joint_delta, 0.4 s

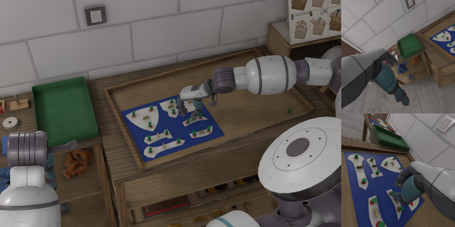R joints 140 43 -103 110 75 -50 38, 762 -32 71, 4 2 -100, 80 60 4, 21, tips 21 37 153, 33 79 154, 9 79 154. L joints 43 86 34 111 89 -95 19, 561 563 310, 0 0 -100, -100 0 0, 119, tips 21 14 152, 30 -130 154, 6 -130 154. Torso joints 292. Base. Camera -179 544 1221, 61 -32 -72, -45 -89 1

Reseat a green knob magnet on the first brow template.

R493501500503495503505499i500500500m500499500 B500500500
